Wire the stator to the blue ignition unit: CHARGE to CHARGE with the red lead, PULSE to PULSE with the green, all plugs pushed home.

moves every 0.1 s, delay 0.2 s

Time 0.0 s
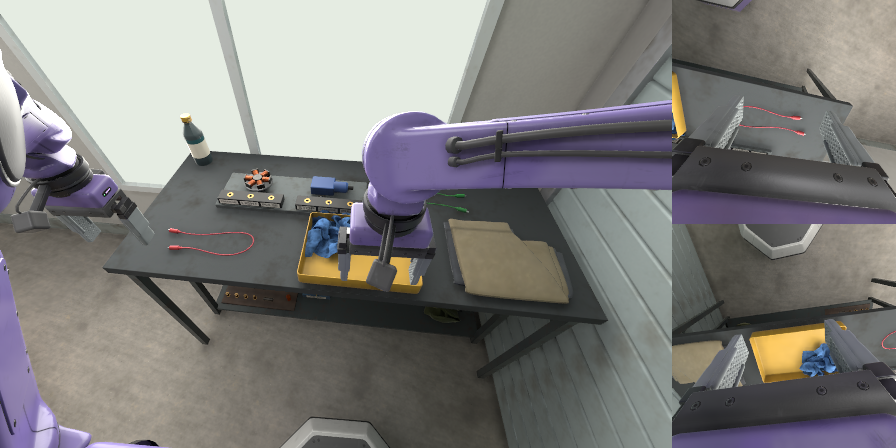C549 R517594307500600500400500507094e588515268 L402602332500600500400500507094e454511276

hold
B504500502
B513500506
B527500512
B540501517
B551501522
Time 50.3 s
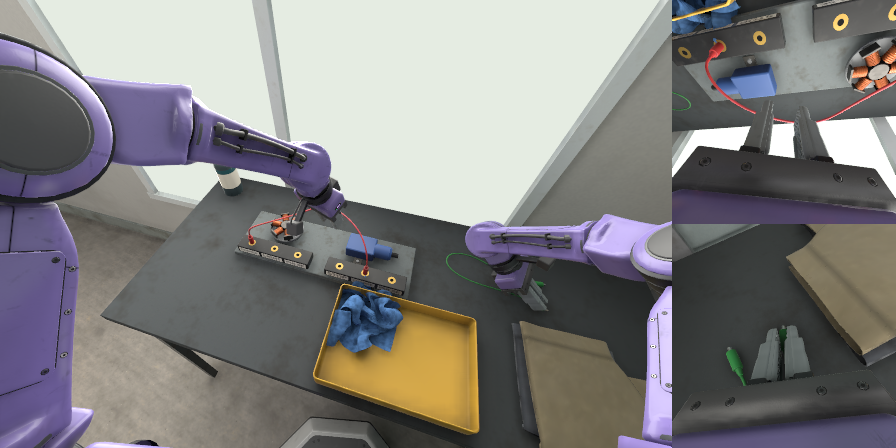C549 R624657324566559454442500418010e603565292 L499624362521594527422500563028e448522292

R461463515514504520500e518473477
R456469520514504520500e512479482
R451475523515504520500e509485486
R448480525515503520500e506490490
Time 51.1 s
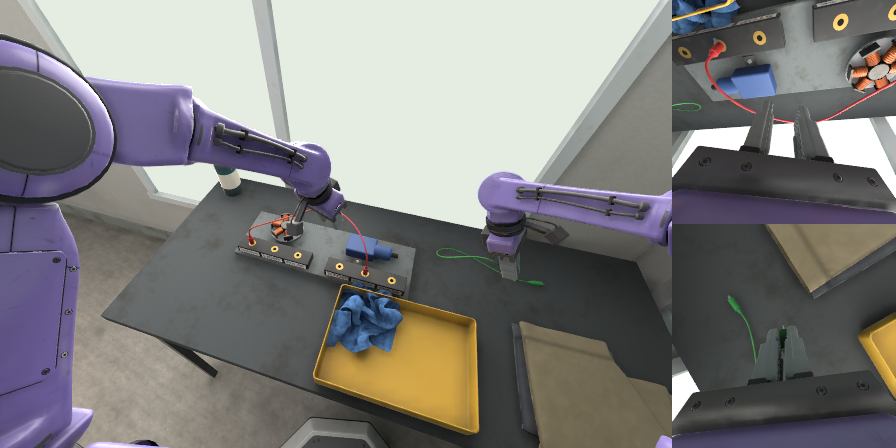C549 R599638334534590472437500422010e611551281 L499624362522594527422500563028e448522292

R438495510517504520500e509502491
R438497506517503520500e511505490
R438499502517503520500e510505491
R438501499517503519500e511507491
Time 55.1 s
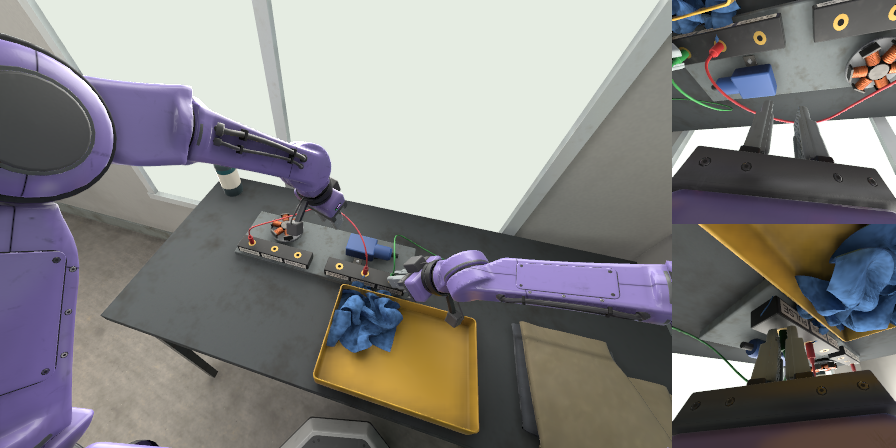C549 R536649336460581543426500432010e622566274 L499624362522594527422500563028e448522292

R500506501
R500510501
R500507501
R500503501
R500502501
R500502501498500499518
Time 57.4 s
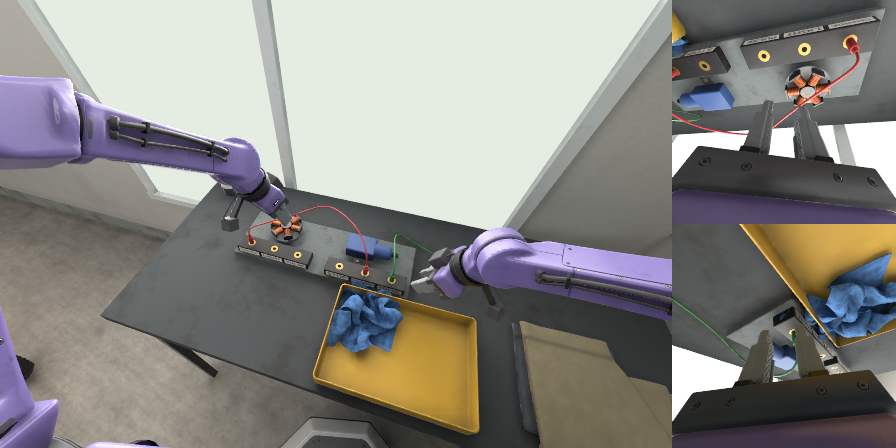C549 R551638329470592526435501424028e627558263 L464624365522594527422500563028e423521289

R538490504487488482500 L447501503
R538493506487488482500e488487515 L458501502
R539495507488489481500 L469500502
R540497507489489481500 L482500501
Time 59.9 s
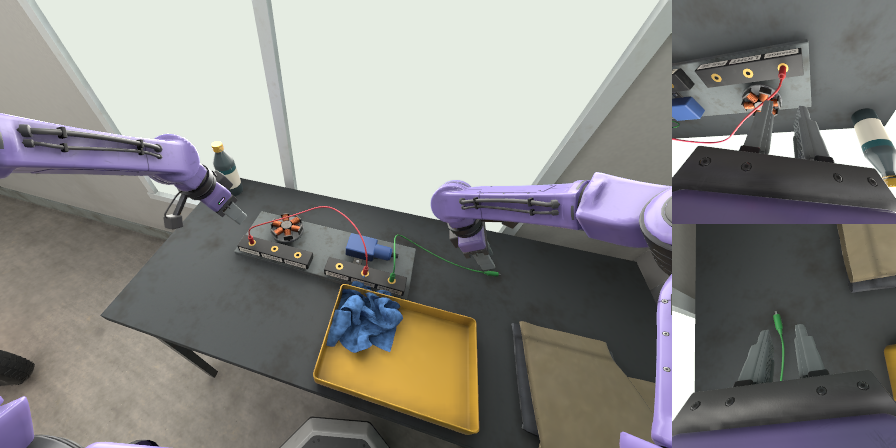C549 R596646347564575484477499403028e592556297 L442624366521594527422500563028e409524285

R507506501498495485500
hold
hold
hold
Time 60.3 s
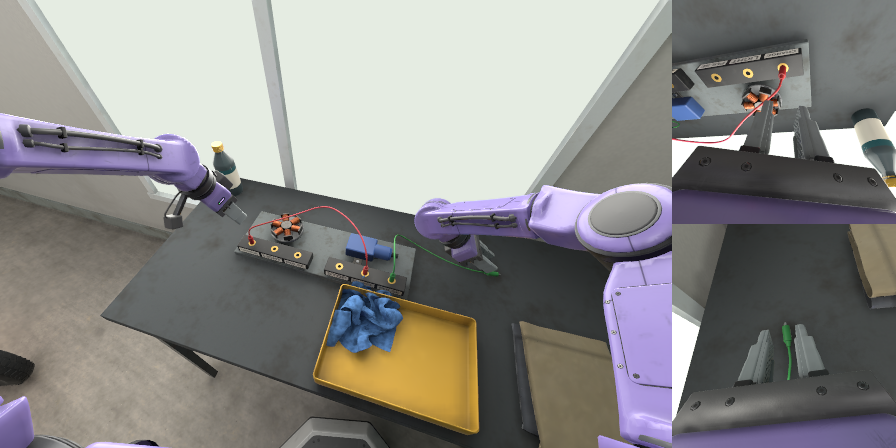C549 R600650348579560486483500401028e584561300 L442624366522594527422500563028e409524285

hold
R506507498
R512513497
R516520496500499500500
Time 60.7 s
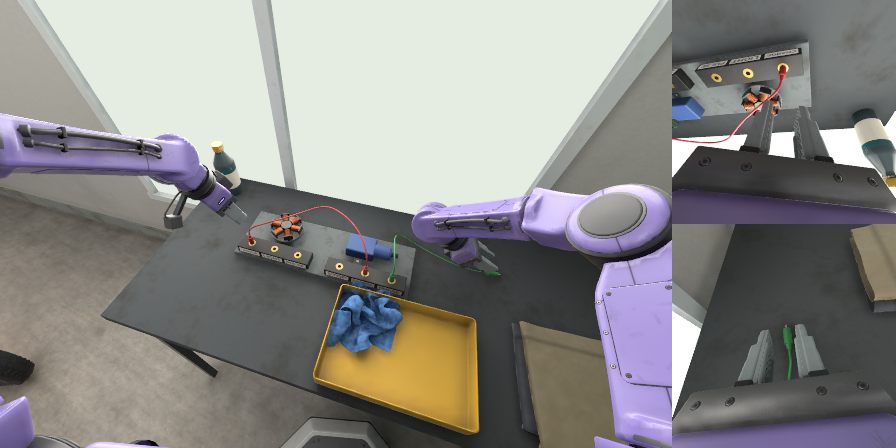C549 R600650348580558487484500401028e584561301 L442624366522594527422500563028e409525285

R514523497e508515499
R509521498
R504516499
R502510499
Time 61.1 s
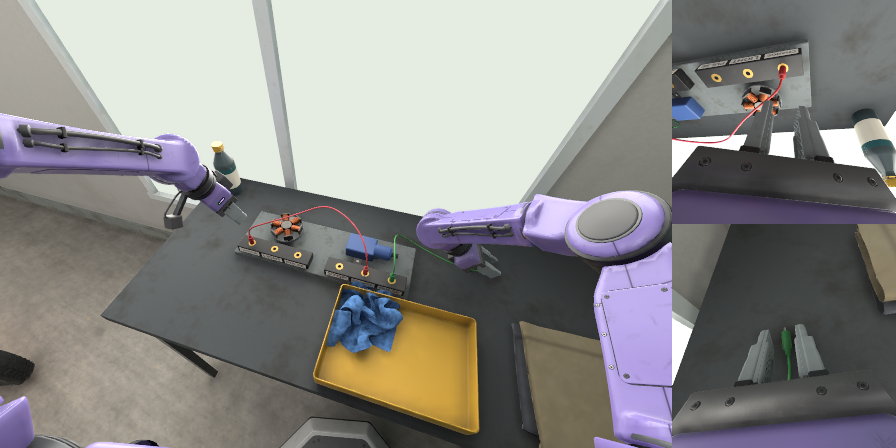C549 R604655347580558487485500401028e586564301 L442624366522594527422500563028e409525285

hold
R500503500501500501472
hold
R501503500500500501500
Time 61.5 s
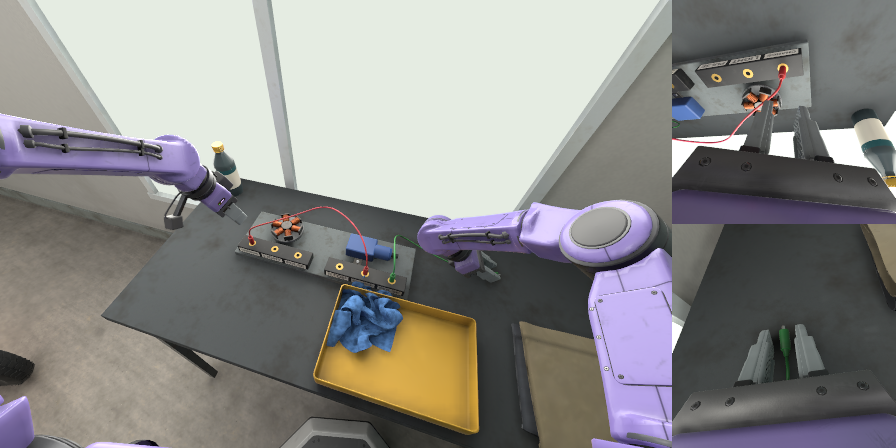C549 R605659347580558488485500401029e587567301 L442624366522594527422500563028e409525286

L501500501
hold
hold
R497490499
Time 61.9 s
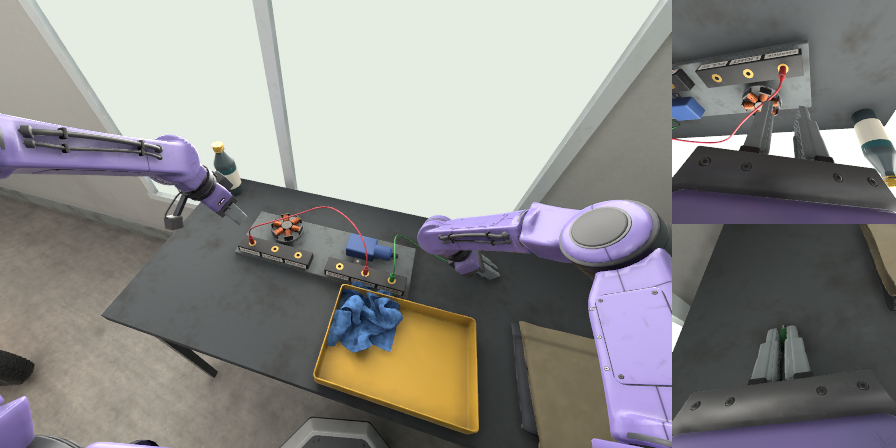C549 R605659347580558488485500401010e587567301 L442624366522594527422500563028e409525286

R492476497500500501500
R482459493501505506500e509464490
R472449486502510512500e513456485
R461448478504514517500e516454481 L499499499500499500500
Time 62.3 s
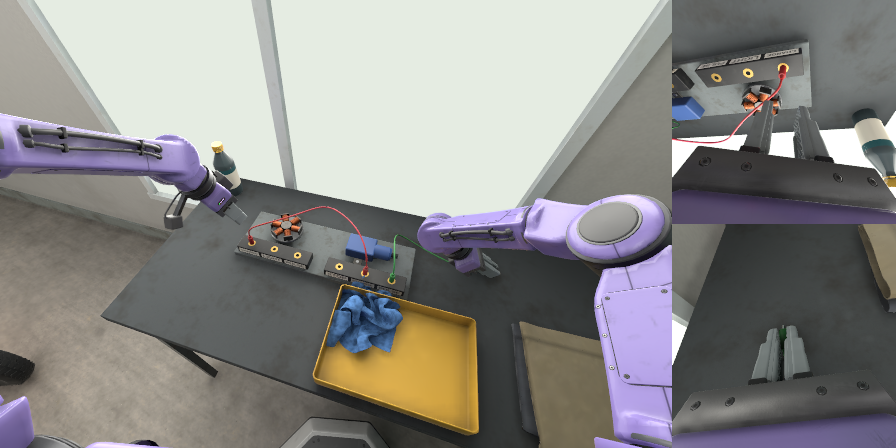C549 R602654346579560487484500401009e587561299 L442624366521594527422500563028e408524285

R453453472504515519500e514455479
R447463465505516519500e512460479
R443472461506516519500e511466479
R439479457506516519500e511471480
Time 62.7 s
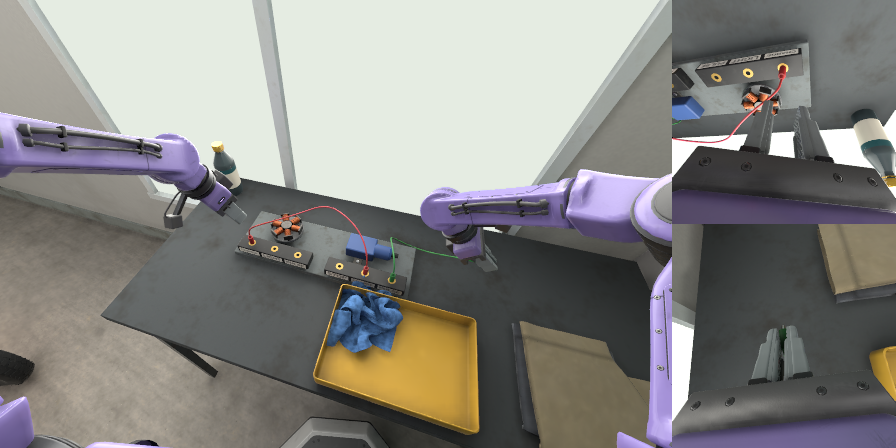C549 R589638338563575480470501405009e592547293 L442624366521594527422500562028e409524285

R438483456507516519500e511476480
R436486457508516519500e510480482
R435488460509516518500e508483484
R430490467510516518500e502486489
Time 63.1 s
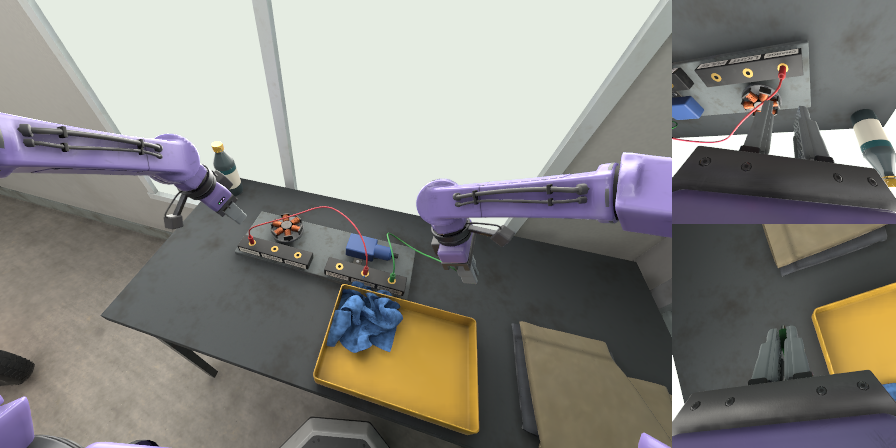C549 R572633326546586478456501410009e595540288 L442624366521594527421500562028e409524285

R427491475510516517500e495489495
R424494487511516517500e487493502
R423497498512515517500e481496508
R422500510513515517500e475498512
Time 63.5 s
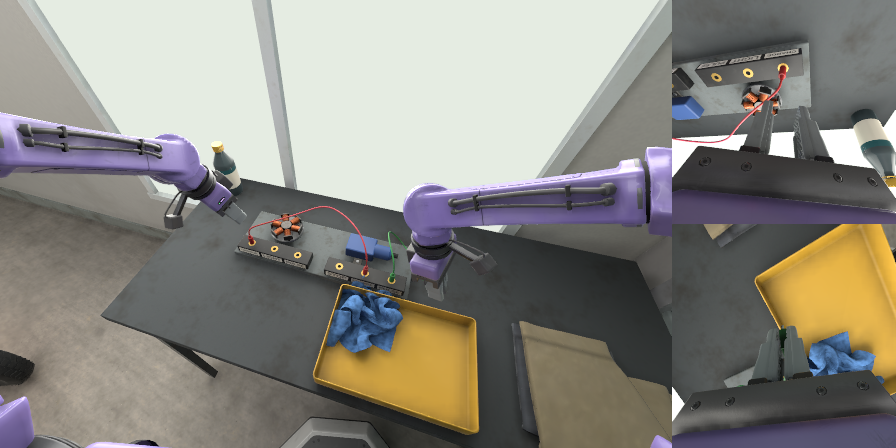C549 R547629316523596484439501421009e594534285 L442624366521594527421500562028e409524286

R423501517514515516500e470500515
R423502522514516515500e465501515
R424502525515516515500e461501514
R425503528516516514500e457501513
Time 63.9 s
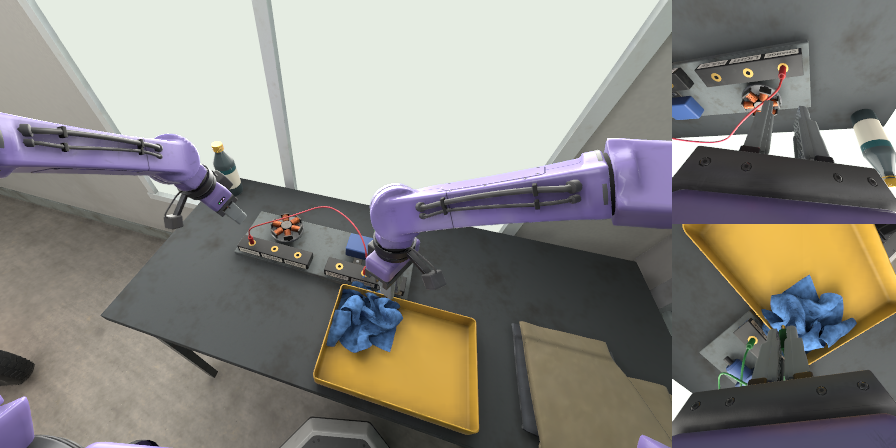C549 R525629319507600494428501431009e588533288 L442624366521594527421500562028e409524285

R428503532517515514500
R431504538517515513500
R436505545518515512500
R443508553518515511500e447509506
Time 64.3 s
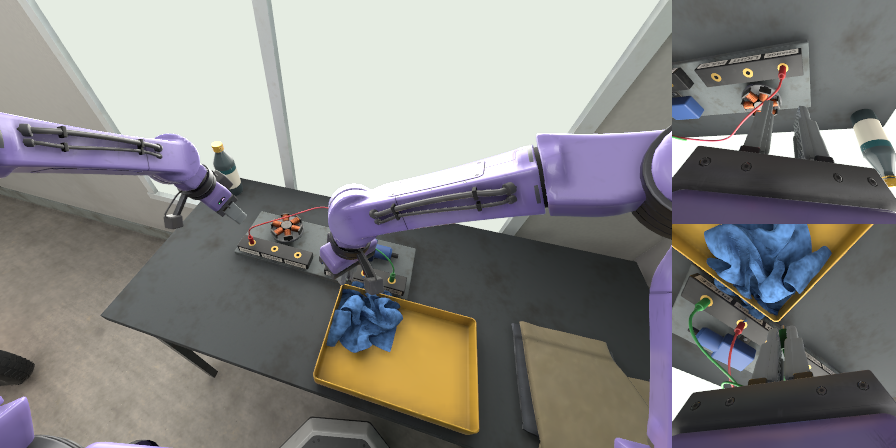C549 R502630329493599511417500444009e574534292 L442624366521594527421500562028e409524285

R451510558519515510500e447514505
R458516556519515509500e446516502
R465520548520515508500e446518500
R475522530520515508500e453513496
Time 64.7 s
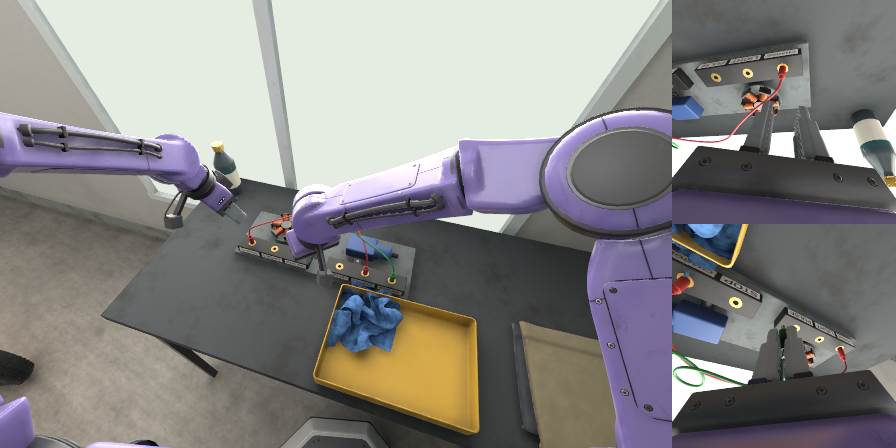C549 R485633345486594532409500459009e557536294 L442624366521594527421500562028e409524285

R484520514520514507500e463508493
R492514503514510505500e475504494
R496507500508506503500e486502496
R499502500
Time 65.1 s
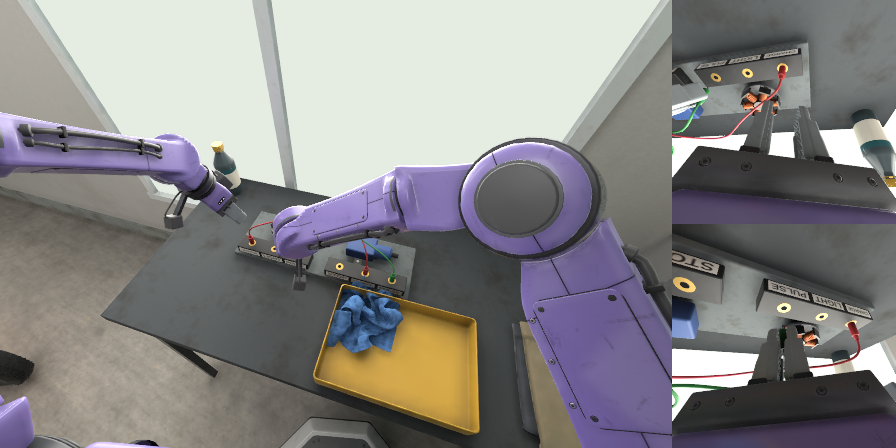C549 R477640355486584553403500475009e542540294 L442624366521594527421500562028e409524285

hold
hold
R500500500
hold
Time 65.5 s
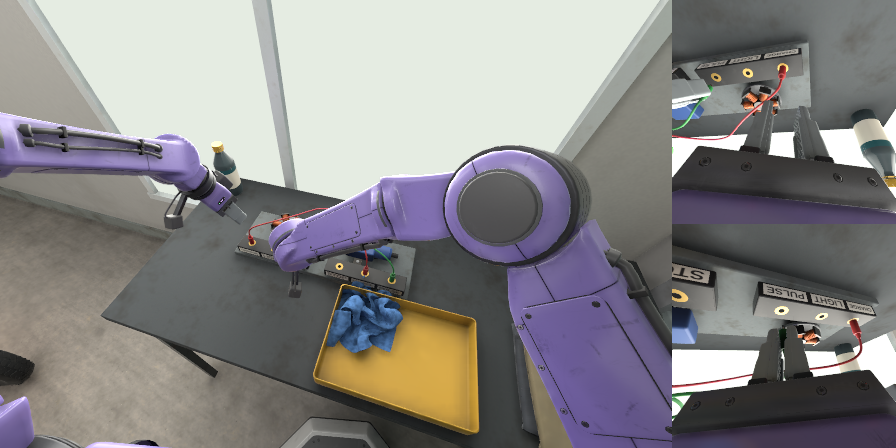C549 R476641355487581557402499479009e539541293 L442624366521594527421500562028e409524285

R500503500
R499509500e501508504
R499513500e502513507
R499515500e504515509
R500513501e505514508
R500511500e505512507
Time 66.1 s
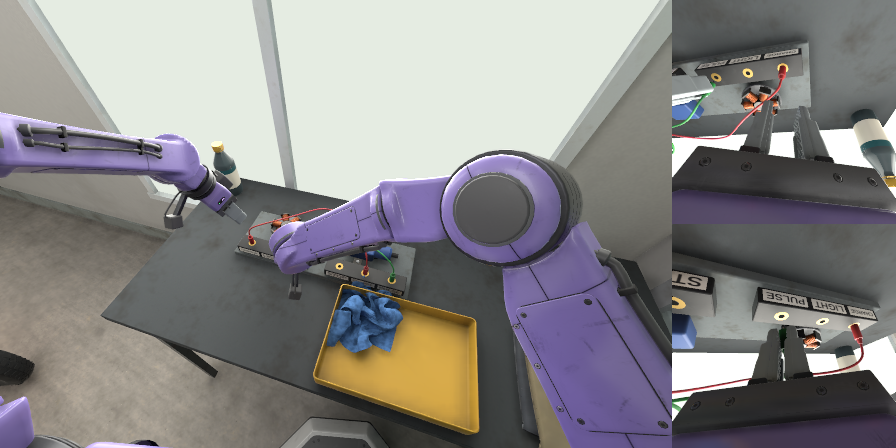C549 R476644355487581557402500478009e539543294 L442624366521594527421500562028e409524285

R500509500e506512507
R500509500e506512507
R500511499e506513507
R500514499e506515507
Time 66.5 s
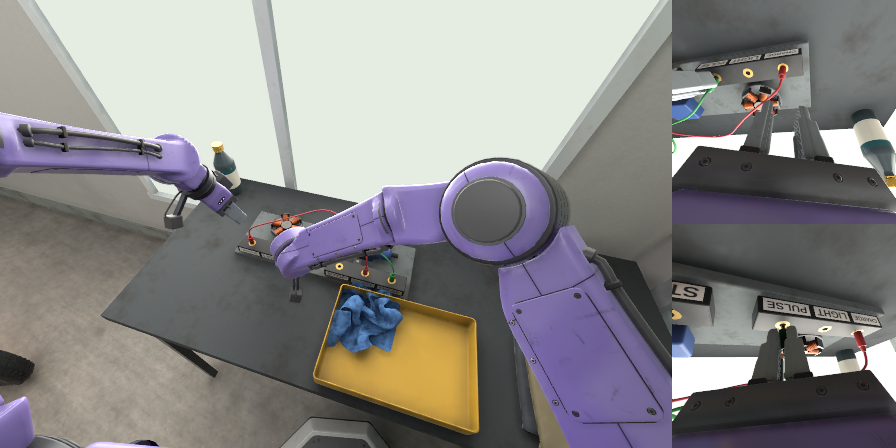C549 R476647355487581558402500479009e540547297 L442624366521594527421500562028e409524286

R500517500e507516507
R500520500e506519508
R500521500e504518507
Re502517506
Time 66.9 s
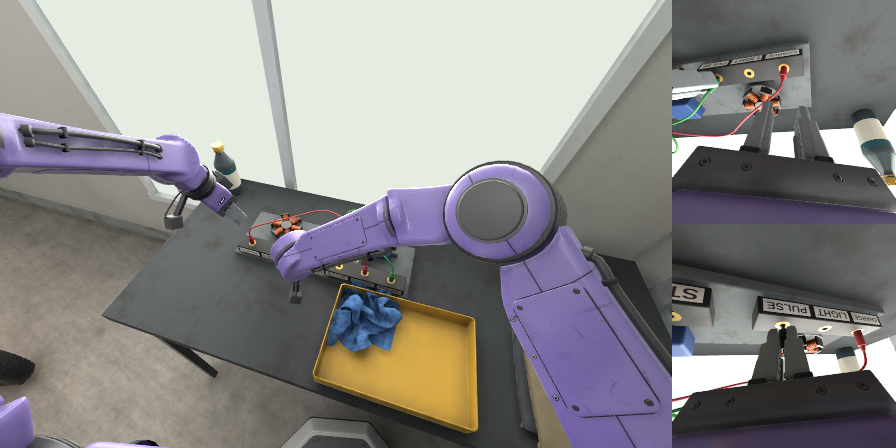C549 R476647357487579560402500479009e542550300 L441624366521594527421500562028e409525287

hold
hold
hold
hold
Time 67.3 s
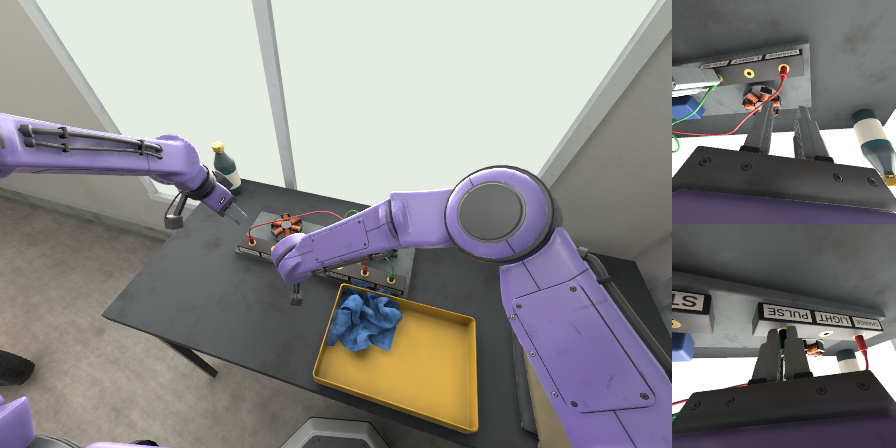C549 R476649356487579560402500479009e543553301 L441624366521594527421500562028e409524287

R500506500e506507504
R500500500e511507505
R500499500e511507505
hold
hold
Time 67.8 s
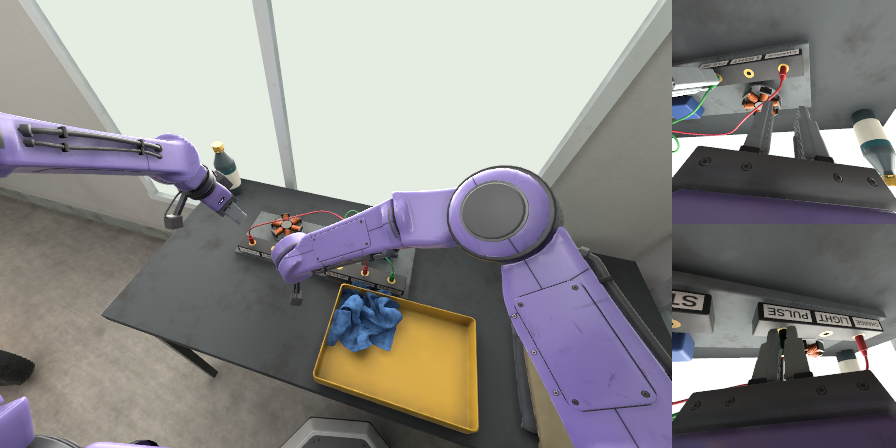C549 R476649355487580558402500479009e546554301 L442624366521594527421500562028e409524286

R500499501
hold
hold
R500506501
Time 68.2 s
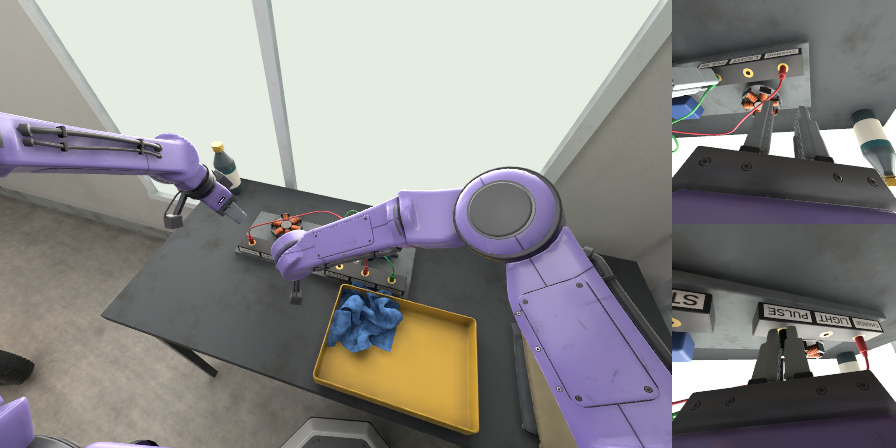C549 R476649355487581557402500478009e547554301 L442624366521594527421500562028e409524285

R500510501
R500507501
R500503501
R500502501
R500502500499500500519
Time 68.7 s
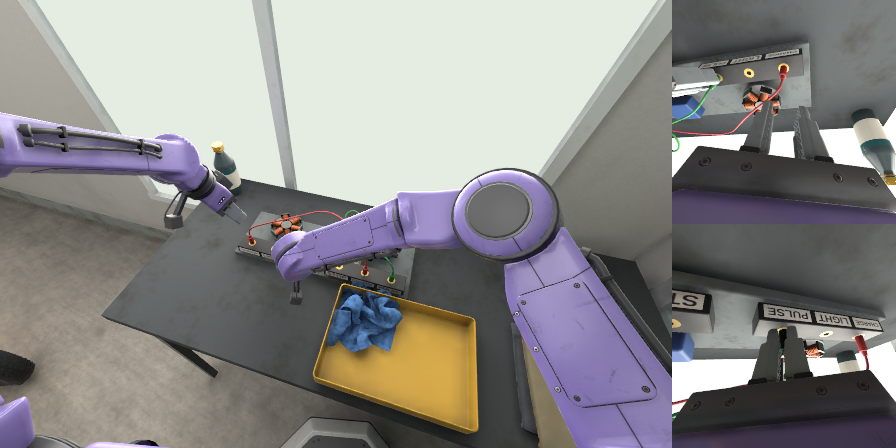C549 R476649356487580558402499479009e546555302 L442624366521594527421500562028e409524286

hold
hold
hold
hold
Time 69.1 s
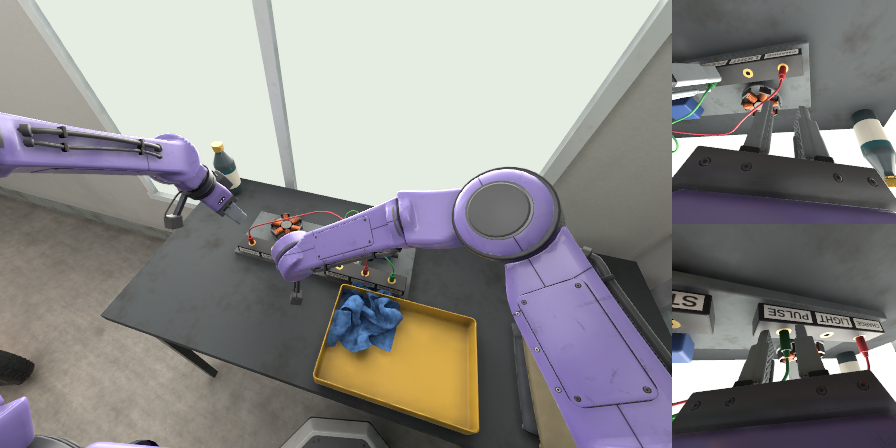C549 R476649355487581558402500479028e546554301 L442624366521594527421500562028e409524285

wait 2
R502491491
R504482481
R507469468e513469492
R510461460e516462488
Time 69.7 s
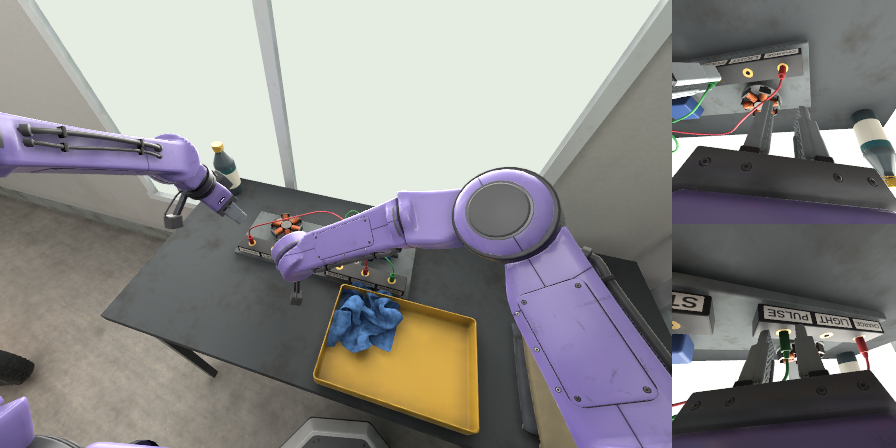C549 R476649354487581558402499479028e547554300 L442624366521594527421500562028e409524285

R510455454e518457484
R511454453500500499540e517456480
R510455454500500499540e516459479
R510459458500500499540
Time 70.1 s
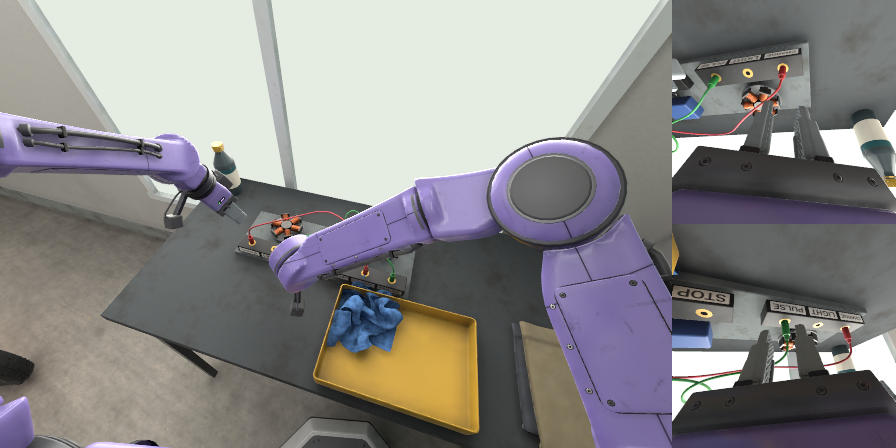C549 R479638343486580558402499478028e551542297 L442624366521594527421500562028e409524285

R508467467500500499518
R506476476
R503486486
R501493493
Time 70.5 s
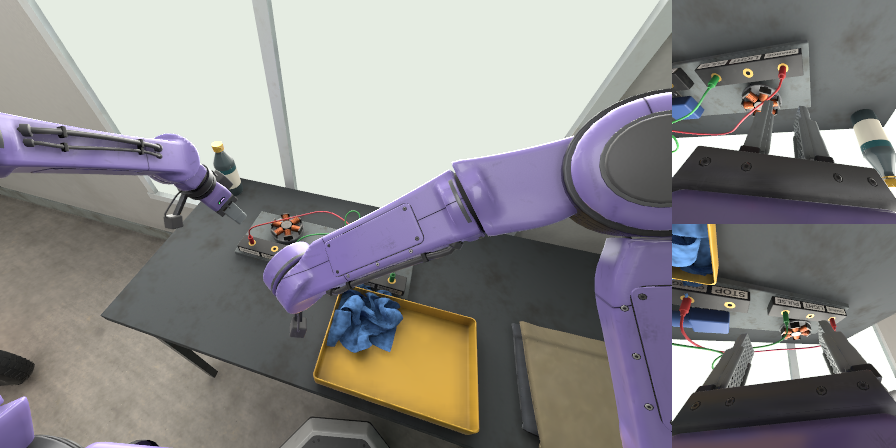C549 R482624330487580558402500478080e556530291 L442624366521594527421500562028e409524286

hold
hold
hold
hold
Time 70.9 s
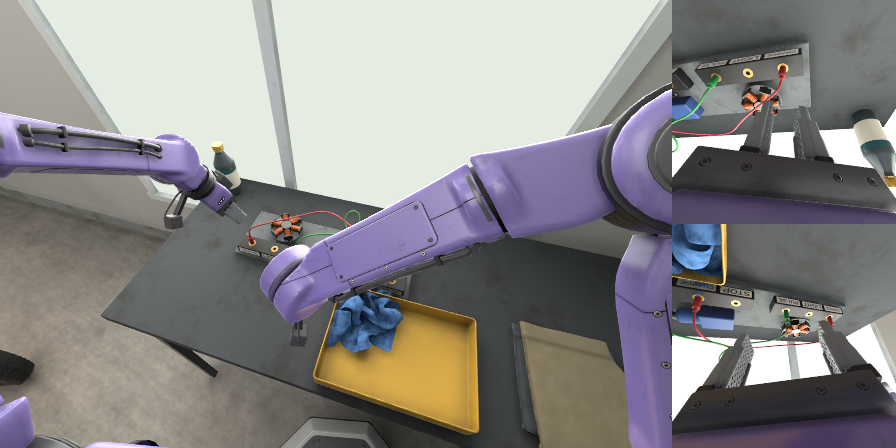C549 R483621326487580558402500478080e557527288 L442624366521594527421500562028e409524285

hold
hold
hold
hold
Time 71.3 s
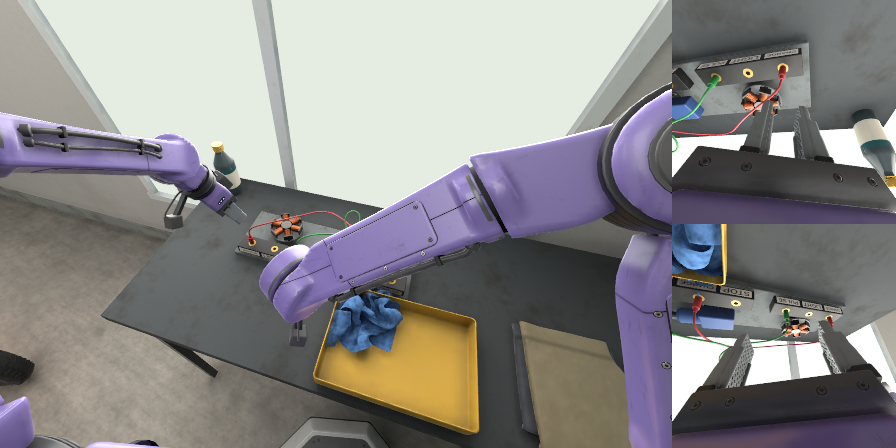C549 R482621326487581558402500478080e557527288 L442624366521594527421500562028e409524285

hold
hold
hold
hold
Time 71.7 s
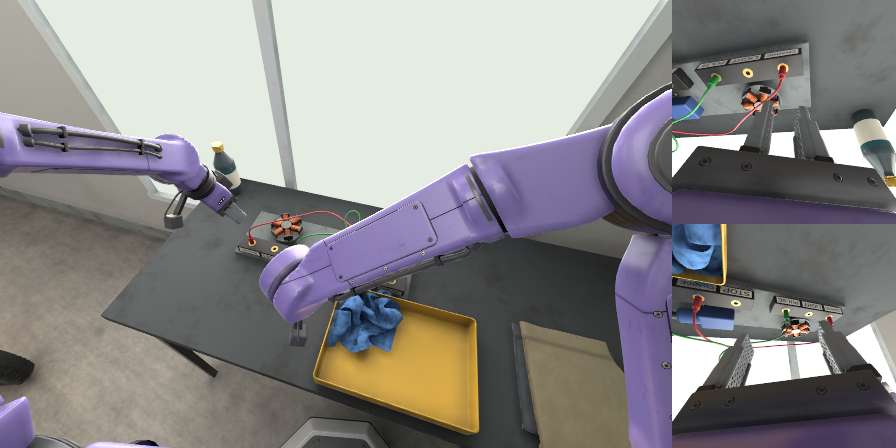C549 R482621326487581558402500478080e557527288 L442624366521594527421500562028e409524285

done
